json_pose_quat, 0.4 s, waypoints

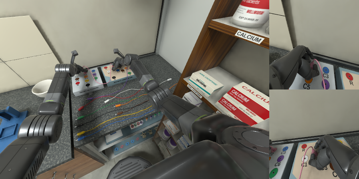R 738 -115 57, 21 65 -73, 95 -30 1, 10, tips 19 28 106, 18 64 107, 7 43 70, -10 41 61, -22 39 56. L 773 81 71, 38 -57 -73, -84 -55 -1, 10, tips 18 -29 106, 17 -65 108, 7 -43 75, -10 -40 66, -21 -39 59. Base. Camera 72 -30 537, 62 -25 -75, -37 -93 0
{"right": {"position": [0.738, -0.115, 0.057], "rotation": [0.215, -0.748, -0.552, -0.299], "gripper": 0.010, "thumb": [0.019, 0.028, 0.106], "index": [0.018, 0.064, 0.107], "middle": [0.007, 0.043, 0.070], "ring": [-0.010, 0.041, 0.061], "little": [-0.022, 0.039, 0.056]}, "left": {"position": [0.773, 0.081, 0.071], "rotation": [0.173, 0.817, -0.443, 0.327], "gripper": 0.010, "thumb": [0.018, -0.029, 0.106], "index": [0.017, -0.065, 0.108], "middle": [0.007, -0.043, 0.075], "ring": [-0.010, -0.040, 0.066], "little": [-0.021, -0.039, 0.059]}, "base": [0.000, 0.000, 0.000]}

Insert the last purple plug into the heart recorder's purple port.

{"right": {"position": [0.737, -0.117, 0.065], "thumb": [0.019, 0.029, 0.106], "middle": [0.006, 0.043, 0.074], "ring": [-0.010, 0.040, 0.065], "little": [-0.022, 0.040, 0.058]}, "left": {"position": [0.756, 0.098, 0.105], "rotation": [0.100, 0.788, -0.500, 0.344], "index": [0.018, -0.065, 0.108]}}
